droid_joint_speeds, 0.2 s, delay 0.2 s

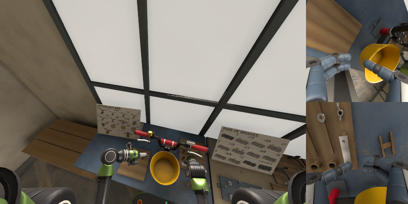R joints 4 -33 122 -9 -50 -166, 318 -249 835, 0 0 -100, -97 25 0, 20, tips 0 -18 128, 12 19 130, -12 19 129. L joints 2 -25 132 59 -86 110, 335 86 959, 11 -35 -93, 23 -90 36, 26, tips 0 22 129, 12 -21 130, -12 -21 130. Torso joints 693. Base. Camera 113 1 1704, 72 1 -69, 1 -100 0

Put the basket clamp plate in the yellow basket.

[0.05, 0.18, -0.31, 0.02, 0.14, -0.03, 0.82, 0.000, 0.000, 0.000, 0.000, 0.000, 0.000, 0.000, 0.000, 0.000, 0.00, 0.00, 0.00, 0.00, 0.00, 0.00, 0.79, 0.000, 0.000, 0.000, 0.000, 0.000, 0.000, 0.000, 0.000, 0.000, 0.000, 0.000, 0.000, 0.00]
